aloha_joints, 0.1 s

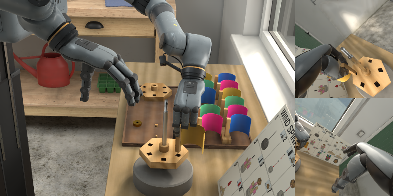R joints 53 123 -59 134 -108 30 -131, 465 -294 379, 22 1 -98, 97 6 22, 96, tips 17 -13 122, 29 106 123, 6 107 125, -18 107 121. L joints 53 32 -62 90 75 -51 -22, 559 -64 184, 0 -5 -100, -19 98 -5, 0, tips 17 -36 123, 24 -57 124, 6 -45 64, -14 -43 57. Torso joints 781. Base. Camera 828 -1047 812, -31 83 -47, 93 36 2
[0.919, 0.554, -1.081, 1.570, 1.314, -0.886, -0.385, 0.00, 0.017, -0.036, 0.123, 0.024, -0.057, 0.124, 0.006, -0.045, 0.064, -0.014, -0.043, 0.057, 0.923, 2.155, -1.028, 2.344, -1.888, 0.515, -2.288, 1.00, 0.017, -0.013, 0.122, 0.029, 0.106, 0.123, 0.006, 0.107, 0.125, -0.018, 0.107, 0.121, 0.781, 0.000, 0.000, 0.000]

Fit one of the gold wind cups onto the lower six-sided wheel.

[0.915, 0.544, -1.075, 1.544, 1.346, -0.880, -0.443, 0.00, 0.021, -0.053, 0.117, 0.023, -0.041, 0.117, 0.006, -0.045, 0.064, -0.013, -0.043, 0.057, 0.924, 2.154, -1.027, 2.345, -1.888, 0.517, -2.287, 1.00, 0.017, -0.013, 0.122, 0.029, 0.106, 0.124, 0.006, 0.107, 0.125, -0.018, 0.107, 0.121, 0.781, 0.000, 0.000, 0.000]
